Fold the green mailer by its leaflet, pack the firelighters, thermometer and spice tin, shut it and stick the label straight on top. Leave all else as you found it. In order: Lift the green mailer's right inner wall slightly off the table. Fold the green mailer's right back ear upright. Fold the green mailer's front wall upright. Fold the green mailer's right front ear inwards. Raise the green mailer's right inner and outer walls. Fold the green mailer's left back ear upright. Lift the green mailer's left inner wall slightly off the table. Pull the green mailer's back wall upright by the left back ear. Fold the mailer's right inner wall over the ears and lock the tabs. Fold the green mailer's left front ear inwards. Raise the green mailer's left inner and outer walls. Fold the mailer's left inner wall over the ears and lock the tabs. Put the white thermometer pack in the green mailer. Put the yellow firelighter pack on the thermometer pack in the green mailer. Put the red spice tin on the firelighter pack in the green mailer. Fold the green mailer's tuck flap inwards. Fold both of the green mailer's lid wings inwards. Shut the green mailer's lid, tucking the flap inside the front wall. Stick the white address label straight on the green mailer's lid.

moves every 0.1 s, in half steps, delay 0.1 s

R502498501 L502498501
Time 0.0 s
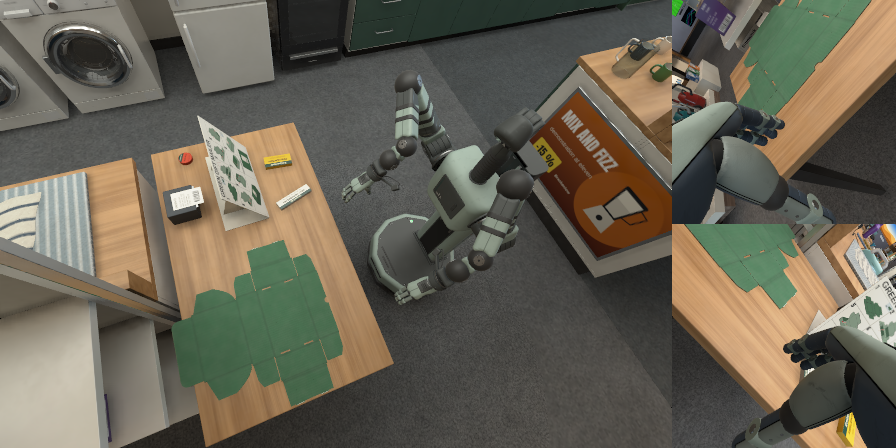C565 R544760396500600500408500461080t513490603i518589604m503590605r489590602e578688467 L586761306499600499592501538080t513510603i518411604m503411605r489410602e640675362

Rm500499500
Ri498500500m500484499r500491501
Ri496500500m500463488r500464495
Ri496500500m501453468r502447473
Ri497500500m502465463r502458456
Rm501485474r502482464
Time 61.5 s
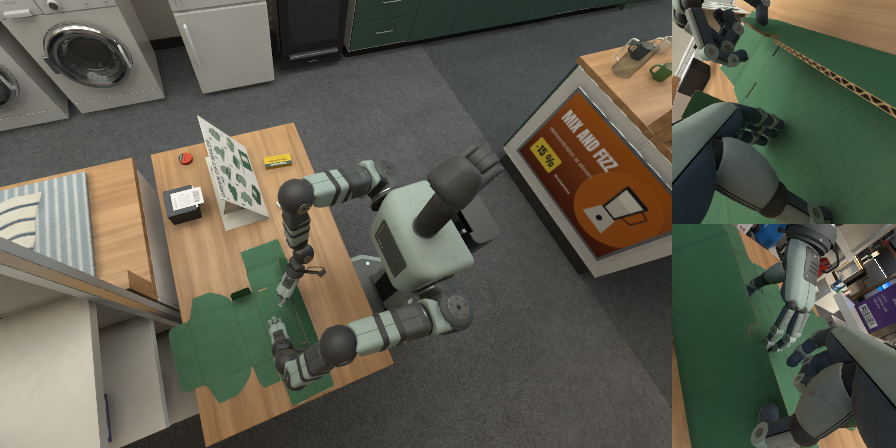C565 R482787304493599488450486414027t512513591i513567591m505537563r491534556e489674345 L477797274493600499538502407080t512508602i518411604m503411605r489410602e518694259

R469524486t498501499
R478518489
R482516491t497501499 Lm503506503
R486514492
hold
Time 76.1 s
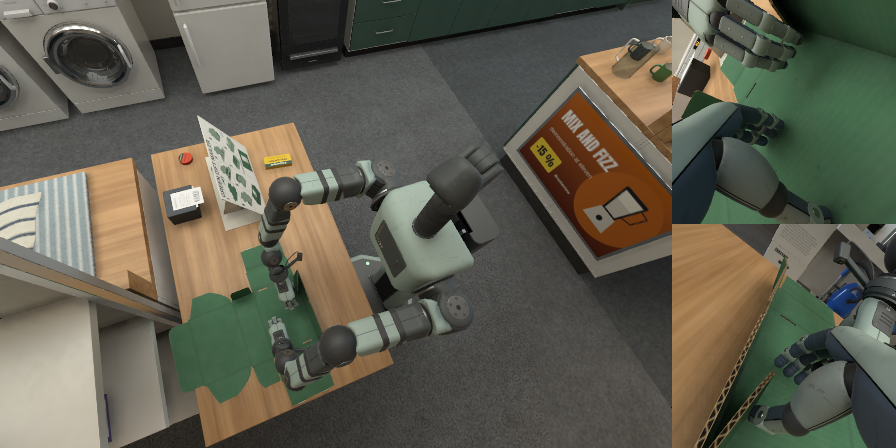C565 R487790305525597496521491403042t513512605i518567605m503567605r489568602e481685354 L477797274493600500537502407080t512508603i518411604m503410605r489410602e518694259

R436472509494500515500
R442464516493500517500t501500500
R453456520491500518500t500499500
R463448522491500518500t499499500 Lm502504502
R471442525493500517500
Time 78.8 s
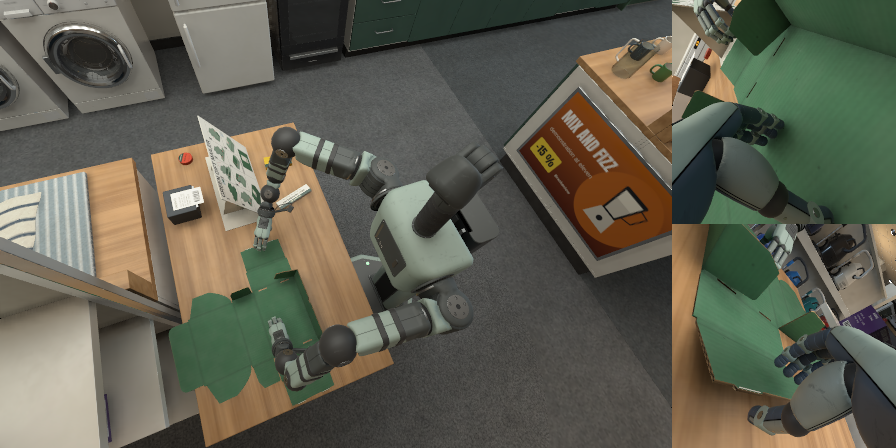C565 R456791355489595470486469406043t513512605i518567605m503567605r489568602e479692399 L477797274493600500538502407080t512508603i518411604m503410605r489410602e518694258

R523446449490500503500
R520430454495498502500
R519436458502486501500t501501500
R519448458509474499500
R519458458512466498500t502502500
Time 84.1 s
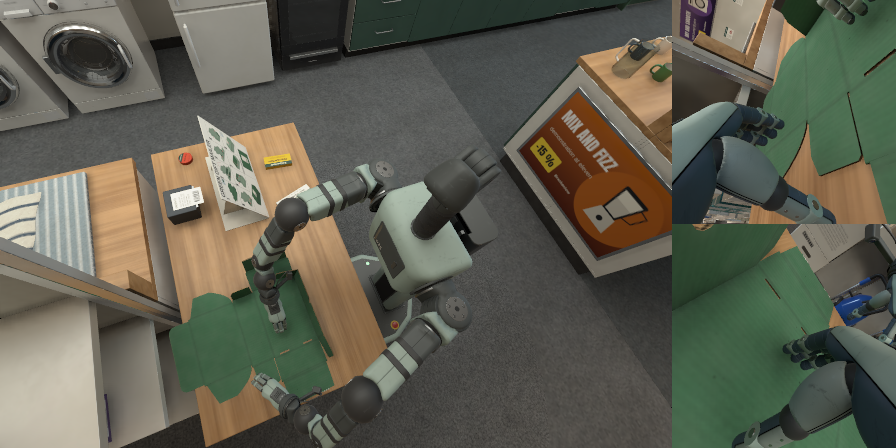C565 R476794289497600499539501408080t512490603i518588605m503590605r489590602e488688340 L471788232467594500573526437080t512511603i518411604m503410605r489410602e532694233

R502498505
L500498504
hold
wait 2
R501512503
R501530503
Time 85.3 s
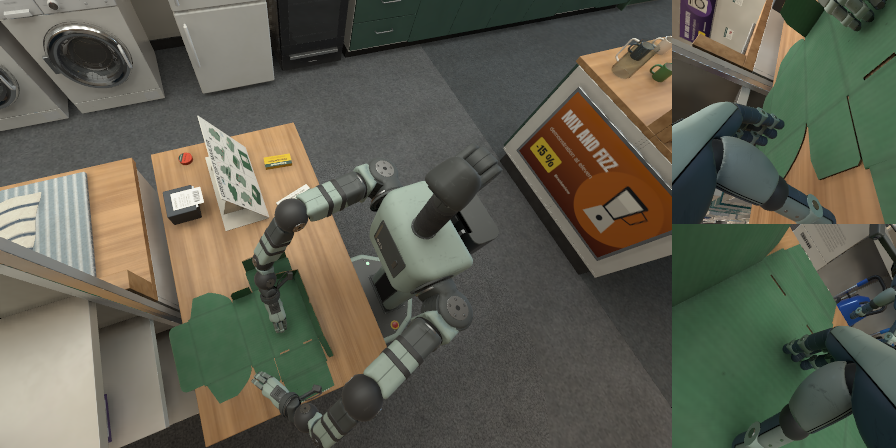C565 R476797289497600497539498408080t512490603i518588605m504590604r489590602e487692341 L471788233467594500573525437080t512511603i518411604m503410605r489410602e532694233

R503512503i500501499
Li499500500m500509500r500503501
Ri499502499m499500502 Li497500500m500529494r500520500
Li496500500m501546476r501549484
Rm498500502 Li496500500m502540464r502550462
Ri500503499 Lm502522468r502531458
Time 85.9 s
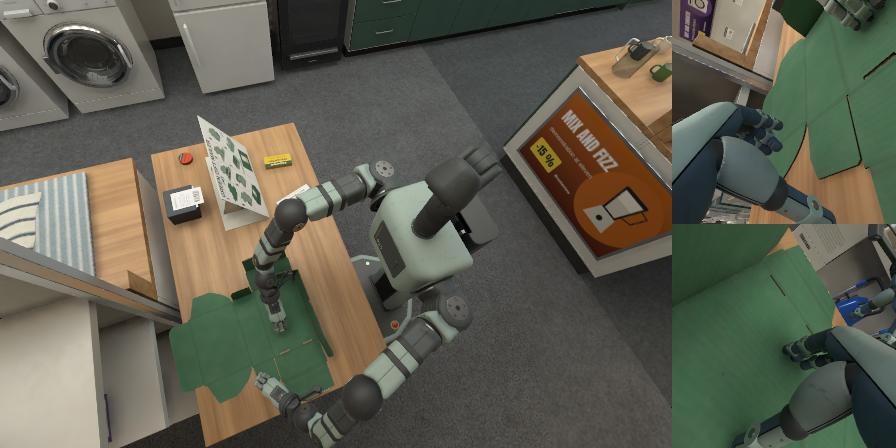C565 R476797289497600496539498408080t513489603i517587605m504589605r489590602e487692341 L471788233467594500573525437067t512510603i514410604m504451590r490448595e532694233

Ri501502499 Lm501507483
hold
Lm500500496r500500495
R503516503 Lr500500496
R503520503i500503499
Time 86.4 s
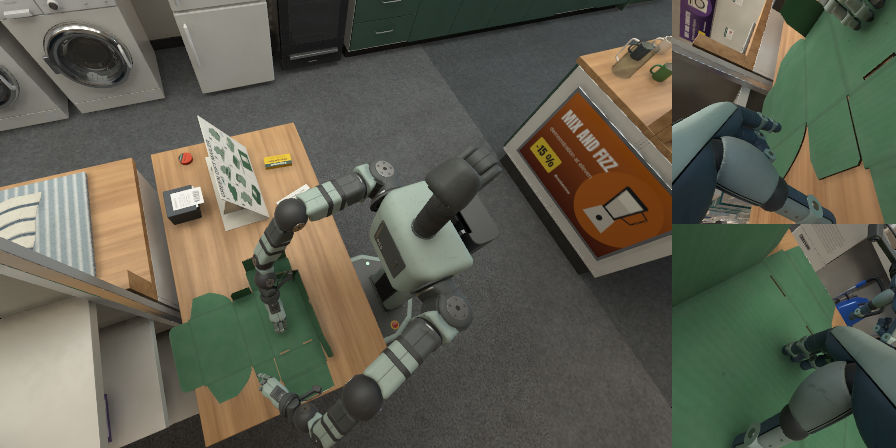C565 R476797289497600496539498408080t513489603i518586605m504589605r489590602e487692341 L471788233467594500573525437061t512511603i513411604m505463564r491466557e532694233

R503524503i500504499m498501502
R502524505 L500502500t500498501i500502501
R502526505 L496508500t500495501i500505501
R503528503 L492512499498500499500t500492501i500508501
L490514498t500490497i500510496
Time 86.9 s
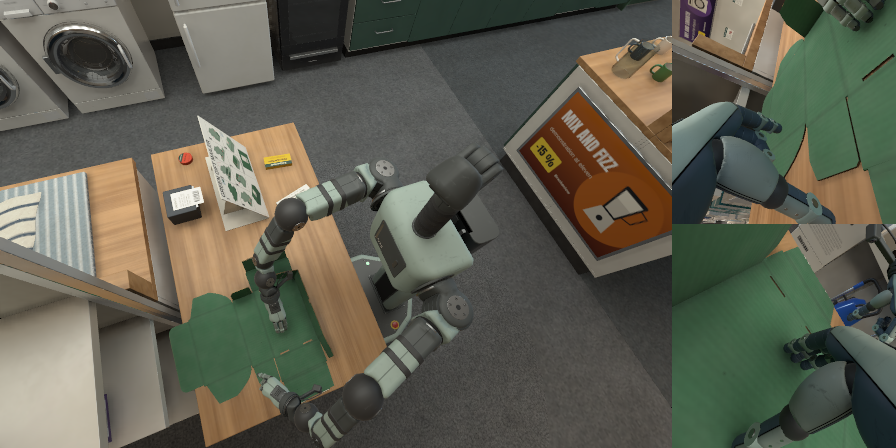C565 R476798289497600495539496408080t512489603i518590604m503589605r489590602e486693341 L471789233467594500573525437058t512509604i513413605m505463563r491466556e532695233

R502530505i500499500 L492516499t500490494i500510491
Rt501501500 L494518498500502500500i500510488
Rt501502500m498502501 L498518499t501499495i500508490
L500518500i500503495
Rt501503500 L498518499t499504490i500502498
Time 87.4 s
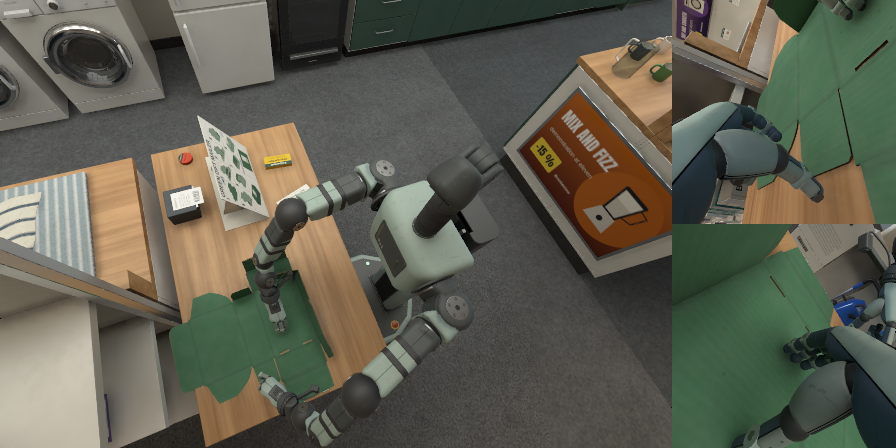C565 R476798289497600495539496408080t513489602i518589604m504589605r489590602e486693341 L470793233467594499573525436032t513492607i513432592m505463563r491466556e531700233

Rt501504501 L499518497t499500489i500501500
Rt501506502 L499516497t499498493
Rt501507502 L500510500t500496494
Rt501508503 Lt500496497
Lt500499500i500501500m500500499
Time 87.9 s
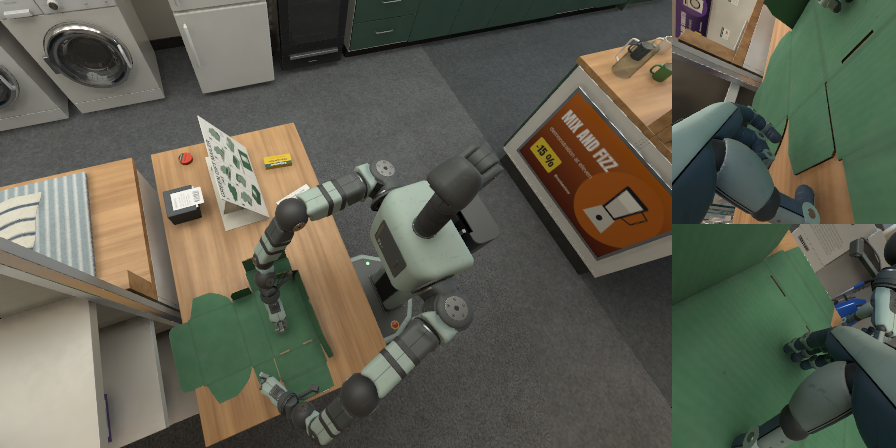C565 R476798289497600495539497408080t513489602i518589604m504590605r489590602e486693341 L470796233467594499573525436031t513492592i513433592m505463563r491466556e532703233

Rt501507502 Lt500497500i500505499m500500498r500500499
Rt501506501m498501502 Lt501500500i500500499m500501500r500499500
Lt500497499i500502499m500501500
L497502497t500500499i499497500r500500501
Rt501504500 L496502494i500498501
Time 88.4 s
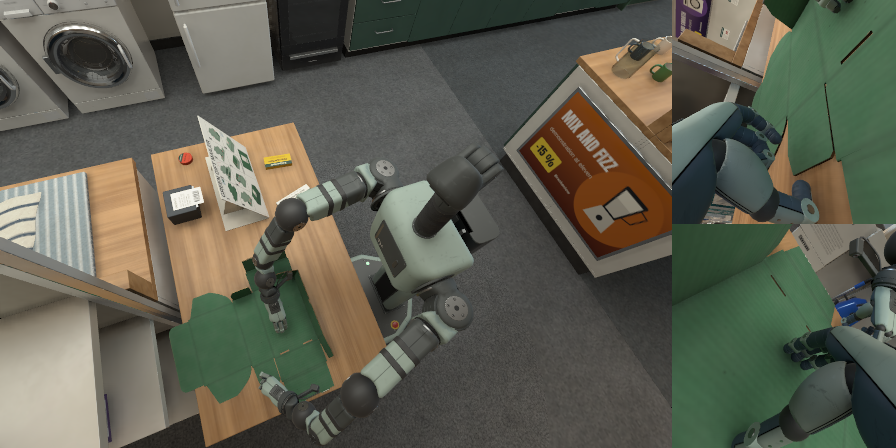C565 R476798289497600495539497408080t513490603i518589604m504591605r489590602e486693341 L470796233467594499573525436026t513488591i513435591m505464562r491466555e532703233

hold
hold
Rm497499502 L499502497
Rt500504501
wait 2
Rm497499502
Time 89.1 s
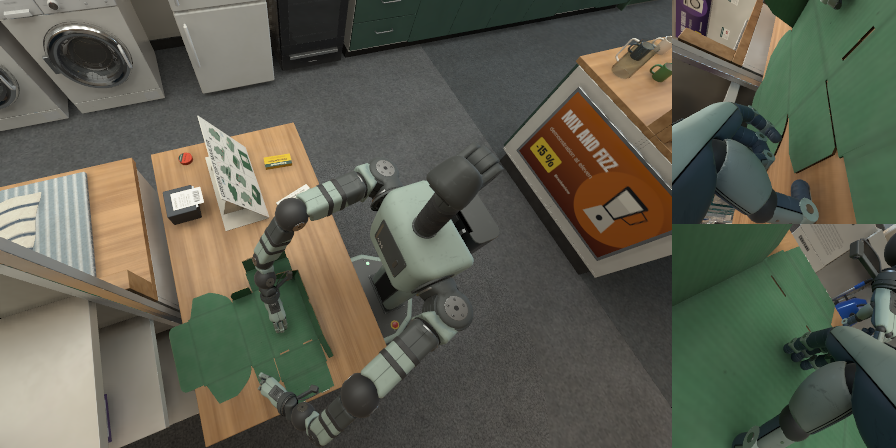C565 R476798289497600495539497408080t513490602i518589604m503590605r489590602e486693341 L469797233467594499573525436028t513489590i513433592m505464562r491466556e532704233

L501504498
L501508498
L499512497
L498514499
L500514500
Rm498499502 L501512498
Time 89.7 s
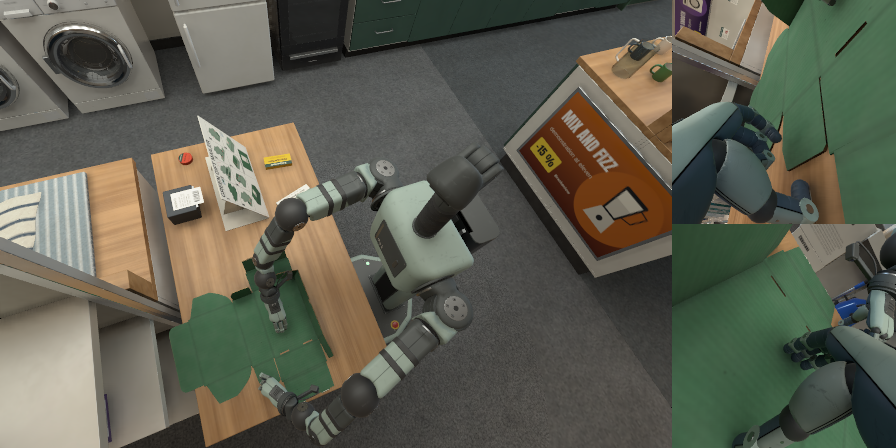C565 R476798289497600495539497408080t513490602i518589604m503590605r489590602e486693341 L470799233467594499573525436028t513489590i513433592m505464562r491466556e532706233

L499502497
hold
L498502499
Rm498498502
hold
Lt501500500
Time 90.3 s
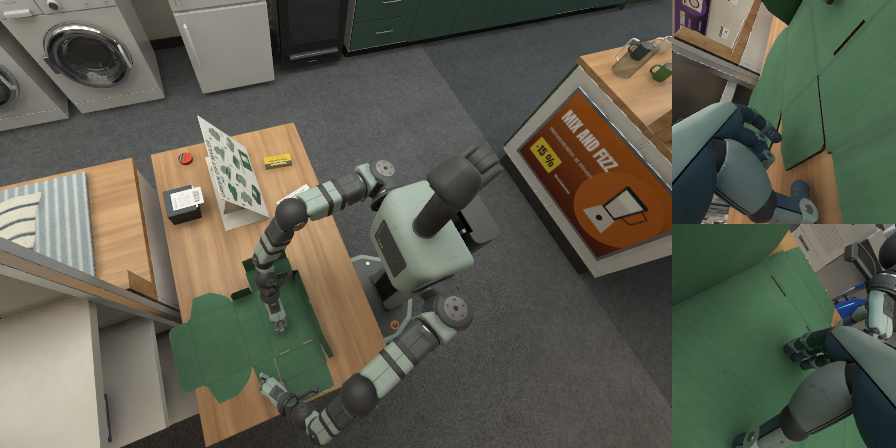C565 R476798289497600495539497408080t513490602i518589604m503590605r489590602e486693341 L470799233467594499573525436028t513489590i513433592m505464562r491466556e532706233

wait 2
L497502503
Rm498498503 L494502509
L494502510
L494502510
L494502510
L494502510
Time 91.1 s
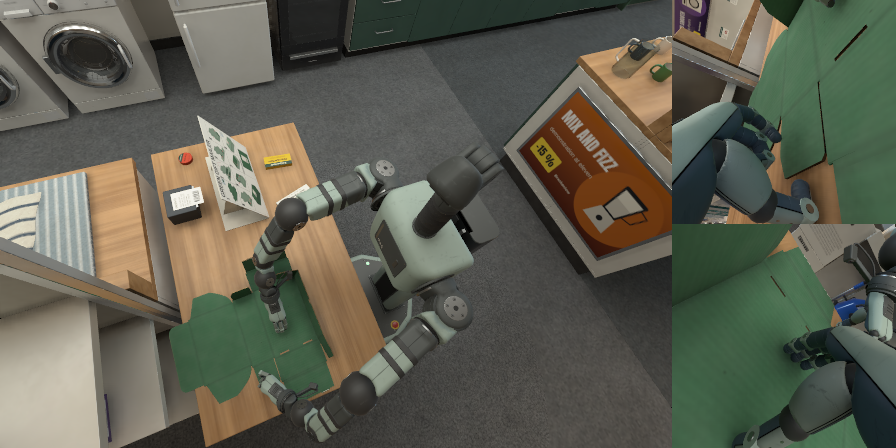C565 R476798289497600495539496408080t513490602i518589604m503590606r489590602e486693341 L468799235467594499573525436028t513489590i513433592m505464562r491466556e531706234

L494500509t500499501
L494500509
Rm497498502 L494502509t500499500
L499502497
hold
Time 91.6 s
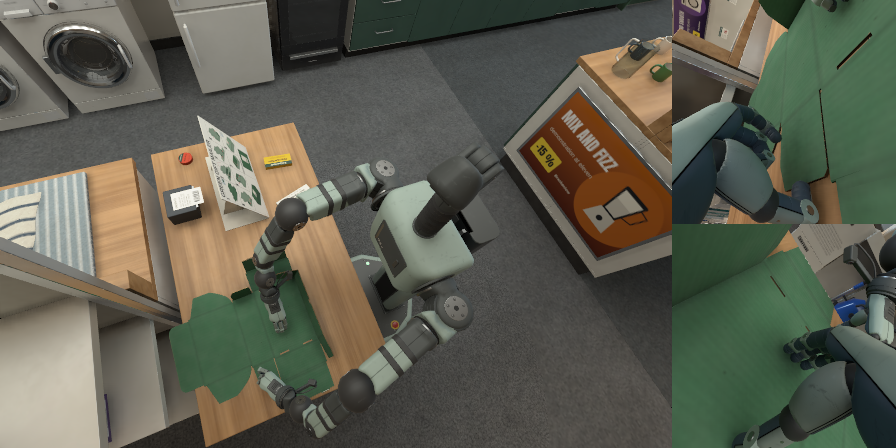C565 R476797289497600495539496408080t513490602i518589604m503590606r489590602e486693341 L468799237467595499573524436029t512490591i513433592m505464562r491466556e530705235

Rm498498501
R503530503
hold
hold
L497502503
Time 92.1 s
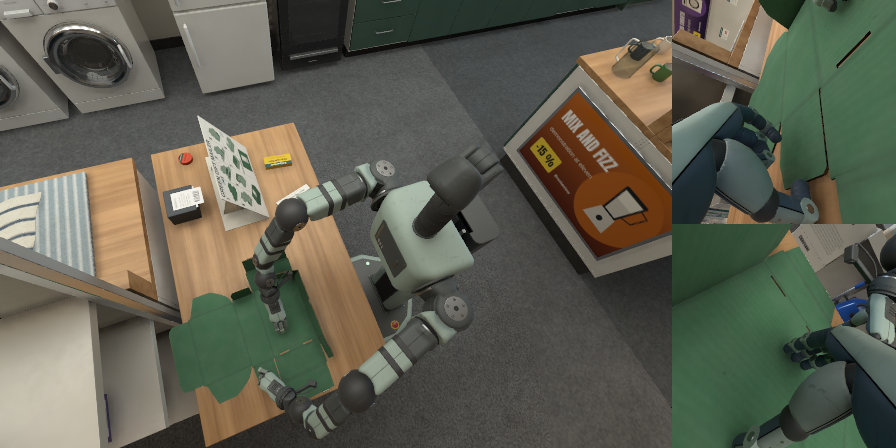C565 R476798289497600495539497408080t513490602i518589604m503590605r489590602e486693341 L468799236467594499573525436027t513488591i513433592m505464562r491466556e530705235

L496502505
L495494507
Rt501504501m498498503 L494482509
L494472510t501499499
L493468512
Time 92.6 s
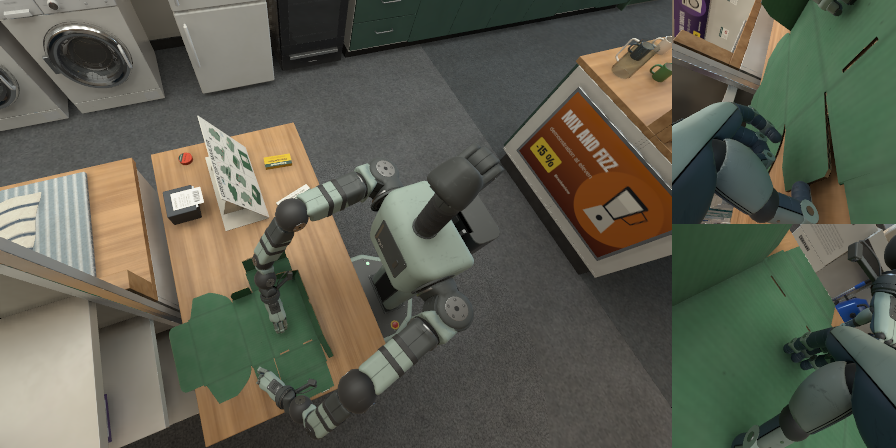C565 R476798289497600495539497408080t513489602i518589604m503589605r489590602e486693341 L468797237467595499573524436029t512490591i513433592m505464562r491466556e530703235

L491464516
L489464522t502497499
L487464527
L486466531t503497499
Rm498499502 L488480523t503497499
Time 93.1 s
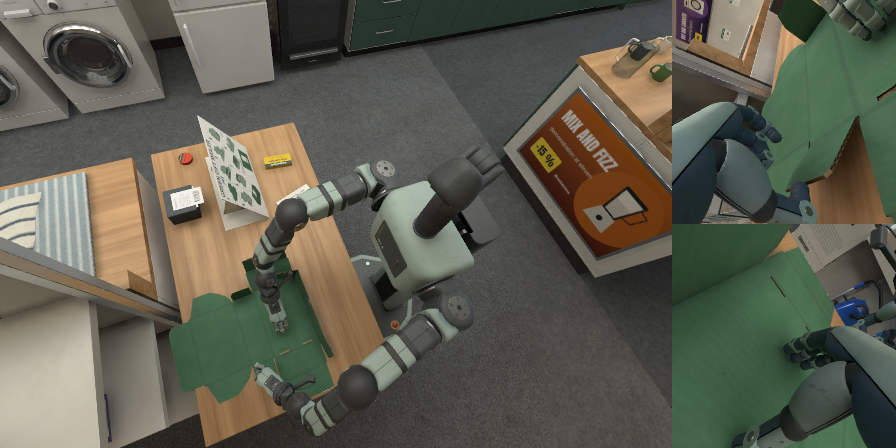C565 R476798289497600495539496408080t513489602i518589604m503589605r489590602e486693341 L466787241467594499573524436028t512489591i513433592m505464562r491466556e528693237

Rm498500502 Lt503498499
L496506505
hold
hold
L505514487t502500500
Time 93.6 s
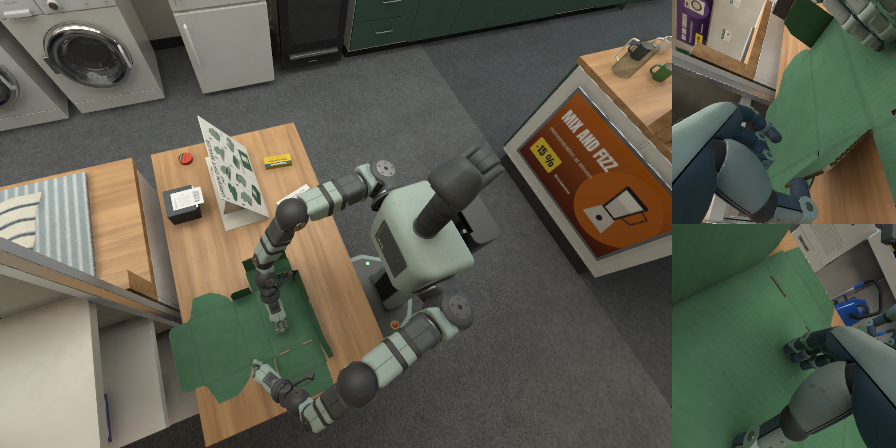C565 R476798289497600495539497408080t513490603i518589604m503589605r489590602e486693341 L465784242467594499573524436026t513487590i513433592m505464562r491466556e528690239

L513524468
L515540463502498501500
L509546471t499501501
L506554485
L501552498
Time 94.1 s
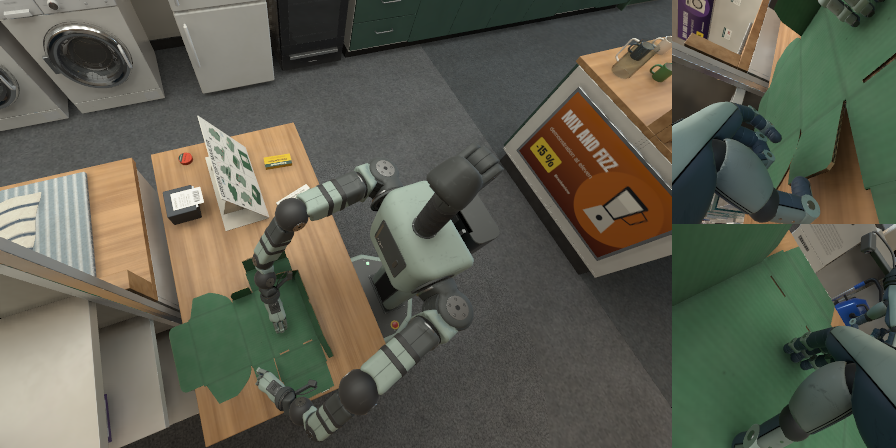C565 R476798289497600495539497408080t513490603i518589604m504590605r489590602e486693341 L468794236467594499573525437027t514488591i513433592m505464562r491466556e530700235

L493532517t499501500
L486504531
Rm497500502 L482480534
Rt500504500 L486464529
L487460527
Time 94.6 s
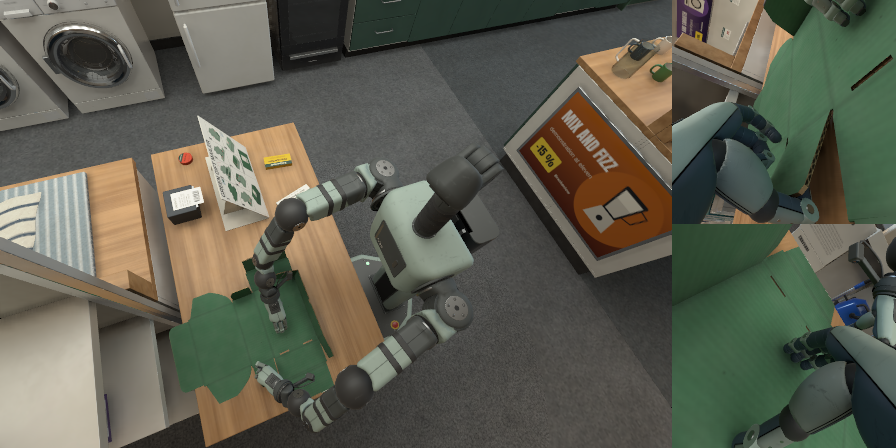C565 R476798289497600495539497408080t513490603i518589604m503590605r489590602e486693341 L465794242467594499573525437028t513489591i513433592m505464562r491466556e528699238

L486462531
L483468536
L482476540t501499500
L478486543
Rm497499502 L478494543
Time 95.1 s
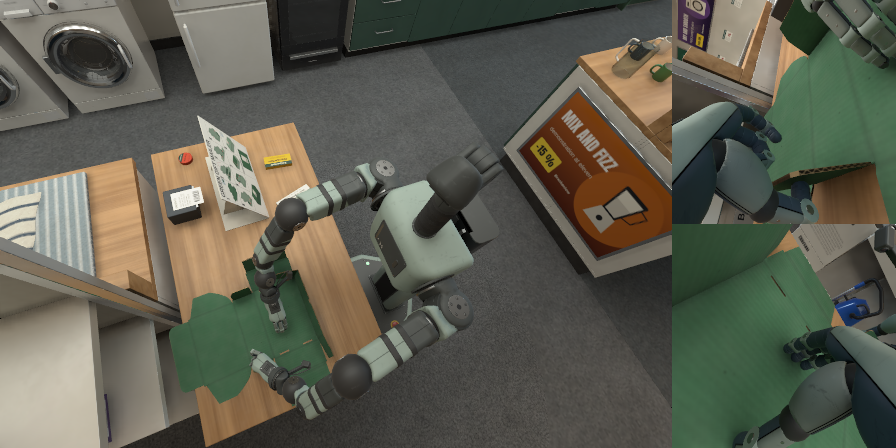C565 R476798289497600495539497408080t513491602i518589604m503590605r489590602e486693341 L461786252467594499573525437028t513489591i513433592m505464562r491466556e525691244

L480508544
L482518540t500499499
Rm498498502 L484530535
L486540529
L490548520
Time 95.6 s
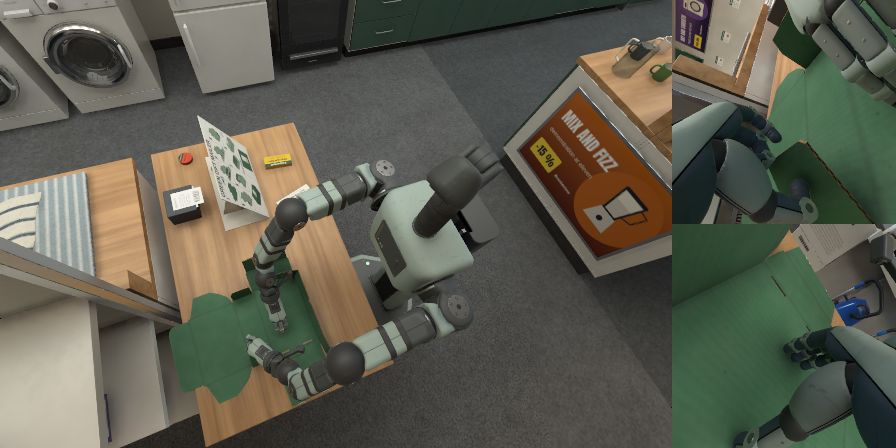C565 R476798289497600495539497408080t513491602i518589604m503590605r489590602e486693341 L456791263467594499573525437027t513488590i513433592m505464562r491466556e521695250

L494546510
L497532503
L498510499t501501500
Rm498497502 L498482499
L499456497
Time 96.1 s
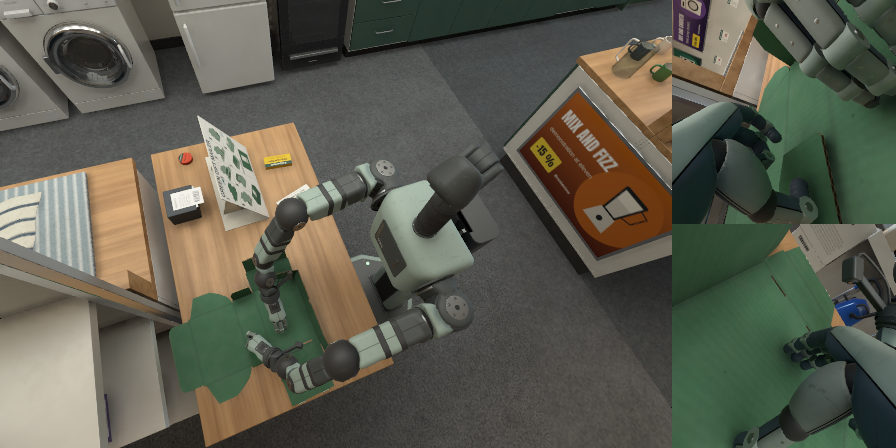C565 R476798289497600495539497408080t513490602i518589604m503590605r489590602e486693341 L456796265467594499573525437027t513488590i513433592m505464562r491466556e521699251

L501438492t500501501
L506438485
L509440478t499501500
L512446470501502498500
L529470454501504496500
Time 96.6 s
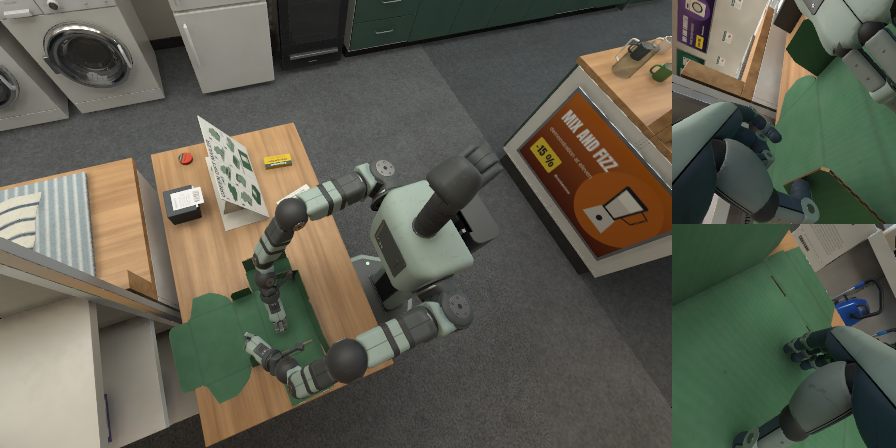C565 R476798289497600495539497408080t513490602i518589604m503590605r489590602e486693341 L457781262467594499573525437028t513489591i513433592m505464562r491466556e522687250

L550494440500508494500
L560508431501510492500
Rm497496502 L561506429503510493500
L561508428503510493500
L562510430501510492500
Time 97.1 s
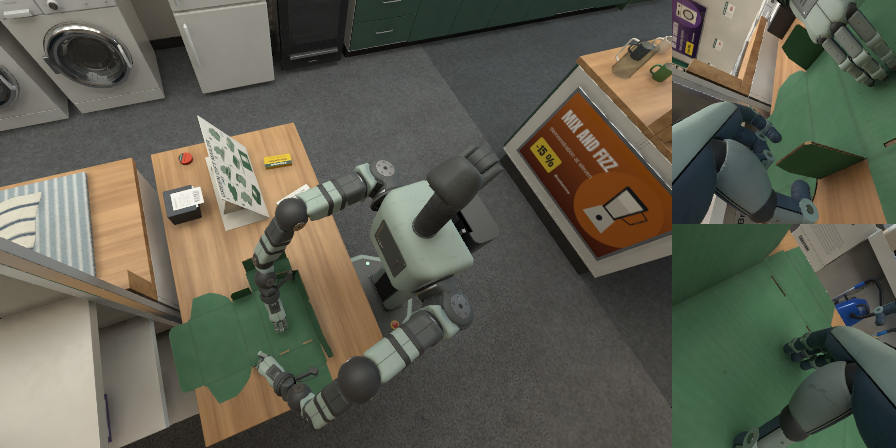C565 R476798289497600495539497408080t513490602i518589604m503590605r489590602e486693341 L473780244473596503569522431028t513489590i513433592m505464562r491466556e529684239

L565516440501510492500
L568520448500510494500
L572526454502510494500
Rm498497502 L575530457503510493500
L574534461501510492500
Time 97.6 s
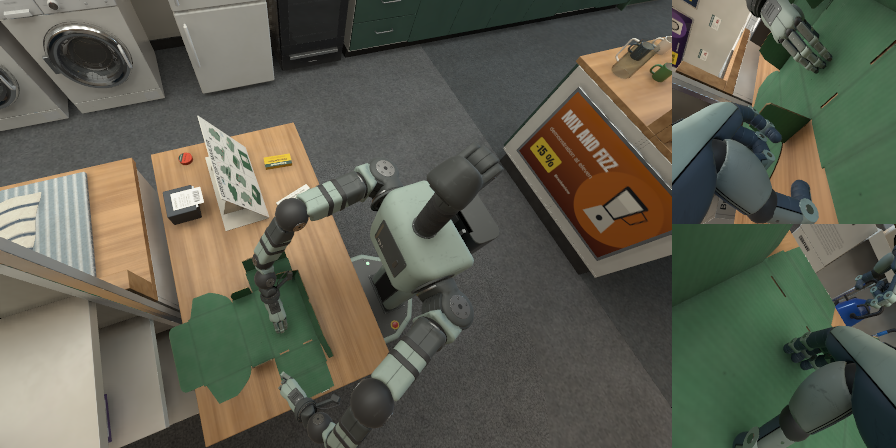C565 R476798289497600495539497408080t513490602i518589604m503590605r489590602e486693341 L490784232478597506564519426028t513489590i513433592m505464562r491466556e535687231

L568538465500510494500
L546554475500506494500
L525566486
L509548495
L501520498500500500500
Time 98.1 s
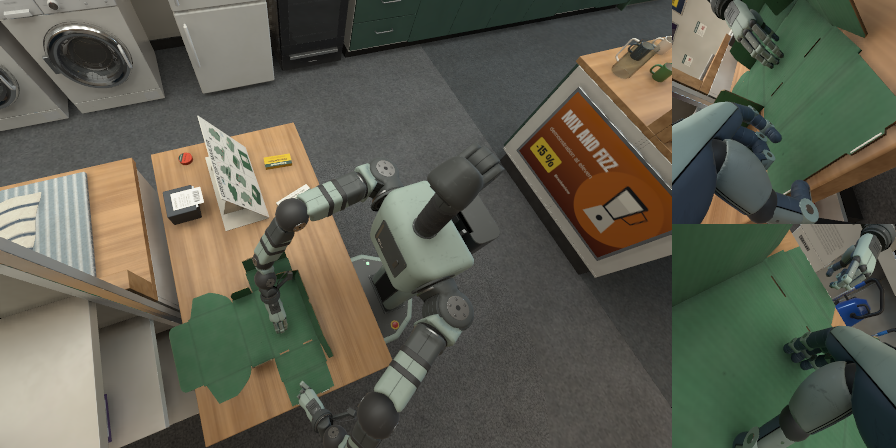C565 R476798289497600495539497408080t513490602i518589604m503589605r489590602e486693341 L503798225484598507561516422028t513489590i513433592m505464562r491466556e541700224

Rm498497503
hold
Rt501503501
hold
Rm498498503
L500502500
L500506500
L501510498
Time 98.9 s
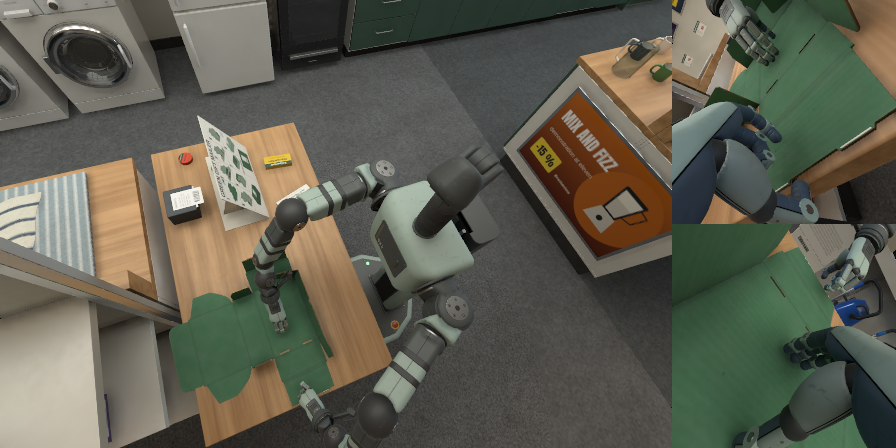C565 R476797289497600495539496408080t513490602i518589604m503589606r489590602e486693341 L503798226483598507561516422028t513489590i513433592m505464562r491466556e541701224

Rm498499502 L501512496
L503512499
L503510499
hold
Rm498499501 L498502499
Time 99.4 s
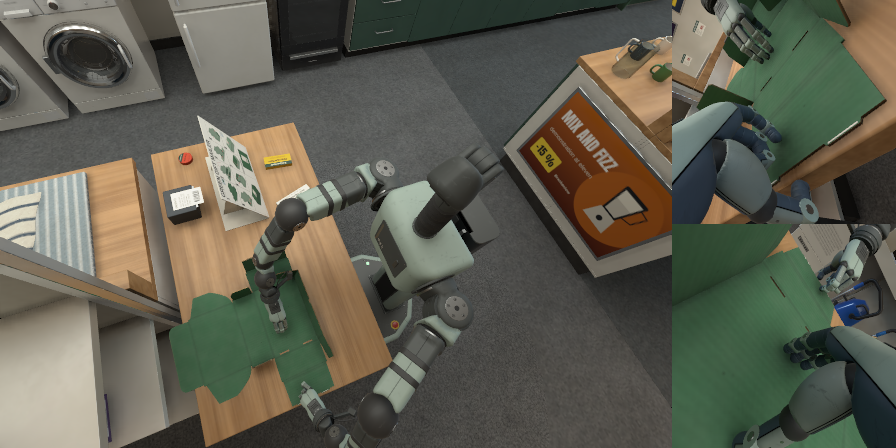C565 R476797289497600495539496408080t513490602i518589604m503589606r489590602e486693341 L504801225483598507561516422028t513489590i513433592m505464562r491466556e541703223

hold
hold
hold
Rm498500502
L498498499
Rt500503500 L498494499
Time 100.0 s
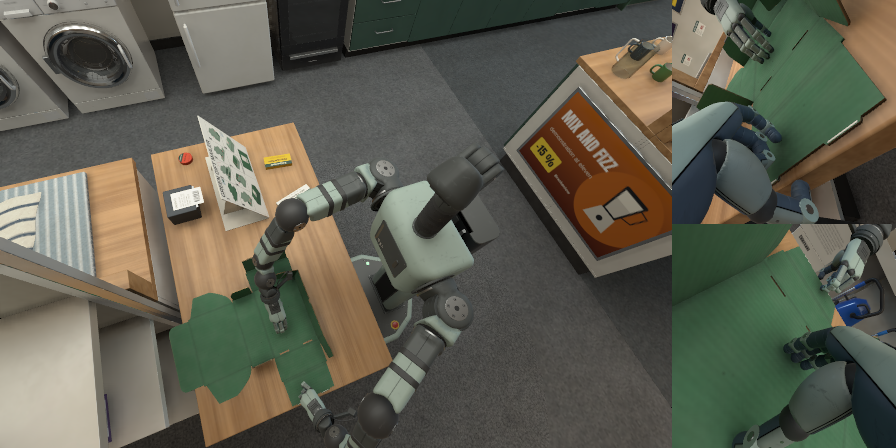C565 R476798289497600495539497408080t513490602i518589604m503589605r489590602e486693341 L504801225483598507561516422028t513489590i513433592m505464562r491466556e541703223

L500494500
L500496500
hold
Rt500503501
hold
L497502501
L496502505
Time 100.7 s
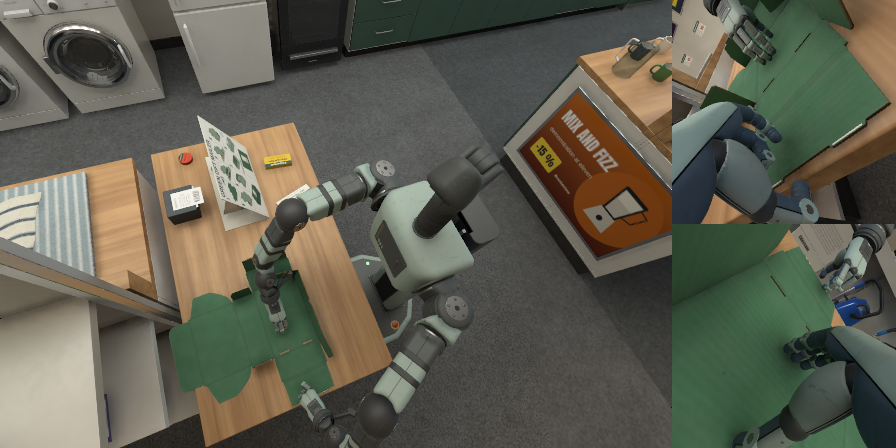C565 R476798289497600495539497408080t513490602i518589604m503589605r489590602e486693341 L504799225483598507561516422028t513489590i513433592m505464562r491466556e541701223

L496502509
L494500510
Rm498501502 L494500510
L494500510
L494500510
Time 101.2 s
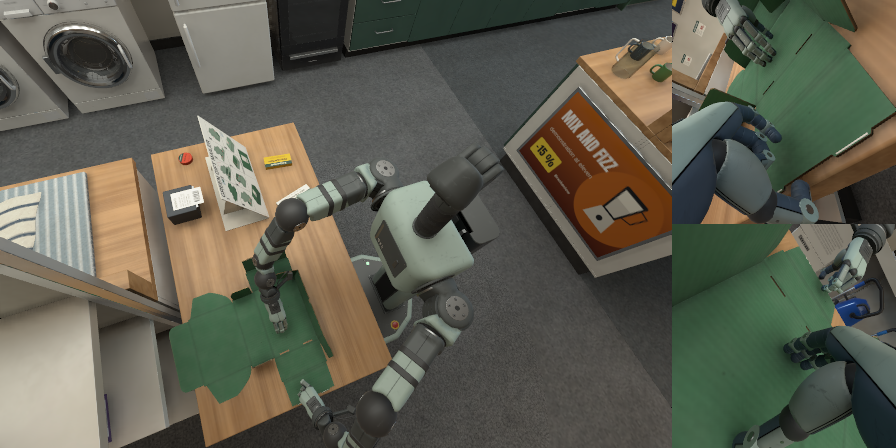C565 R476798289497600495539497408080t513490602i518589604m503589605r489590602e486693341 L503799228483598507561516422028t513489590i513433592m505464562r491466556e539701225

L494502510
L494502510
L496500511t500499500
L499502497
L500502496
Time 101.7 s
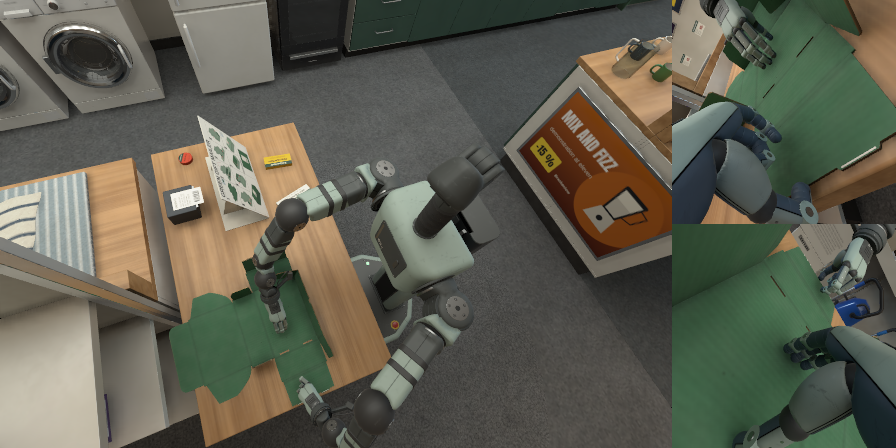C565 R476798289497600495539497408080t513491603i518589604m503589605r489590602e486693341 L502799229483598507561516422030t512491591i513433592m505464562r491466556e538700226

Lt501498499
hold
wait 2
L499502504
Rm498502502 L497500507
L494492509t501499500
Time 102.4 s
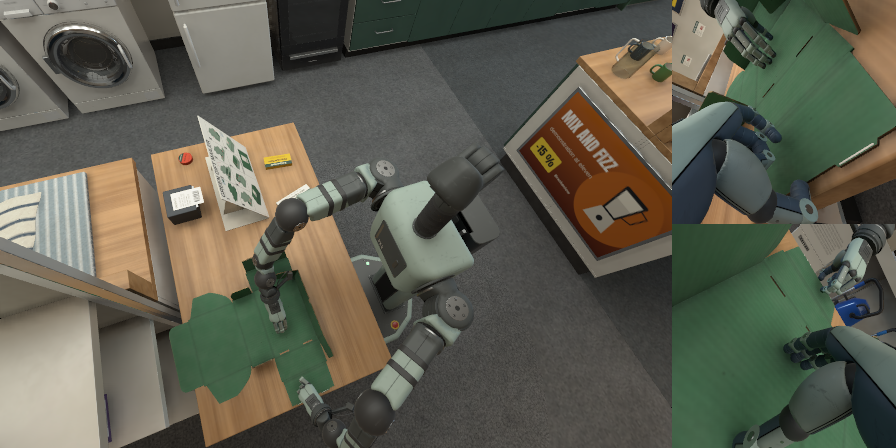C565 R476798289497600495539497408080t513491603i518589604m503589605r489590602e486693341 L502800229483598507561516422028t512489591i513433592m505464562r491466556e539700225

L494480509
Rm497502502 L494470510
L492464514
L491462518t502497499
Rm497502501 L488462523
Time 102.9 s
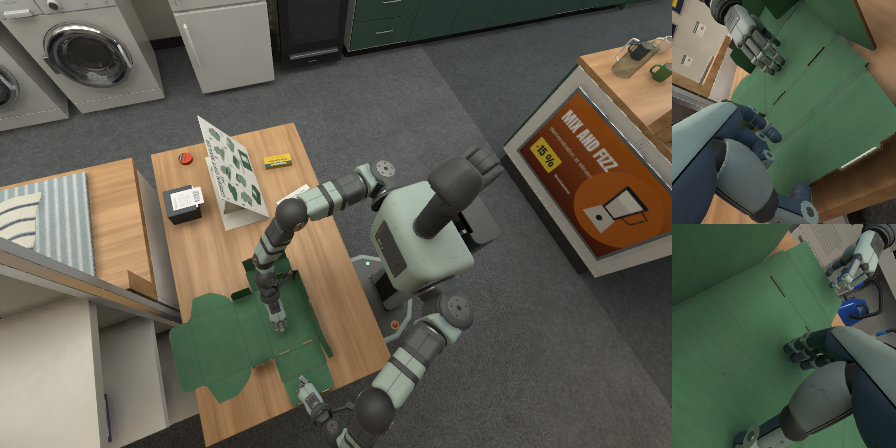C565 R476797289497600495539496408080t513491603i518589604m503589606r489590602e486693341 L502792230483598507561516422029t512490592i513433592m505464562r491466556e537693227

L486464529t503496498
Rm497503501 L485466533
L484472535t503495498
L485480533
L491492522
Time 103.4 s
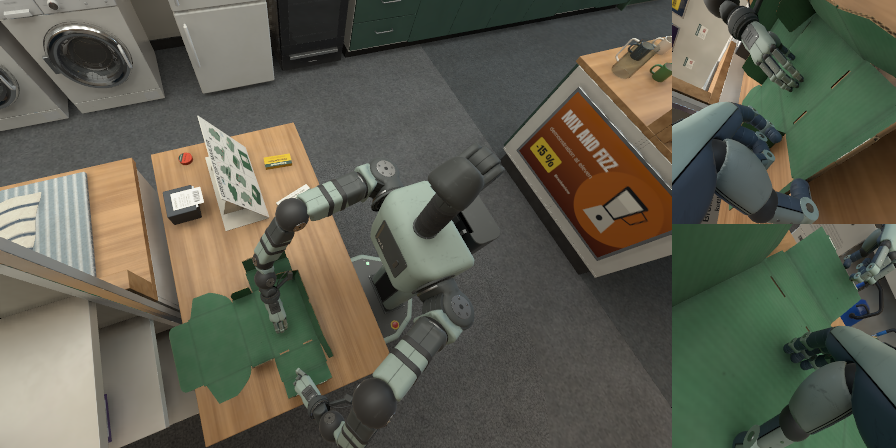C565 R476797289497600495539497408080t513491603i518589604m503589605r489590602e486693341 L499783237483598507561516422026t513487590i513433592m505464562r491466556e535683232

L496500511
Lt501500500
Lt501501500
Lt501502500
L497498501
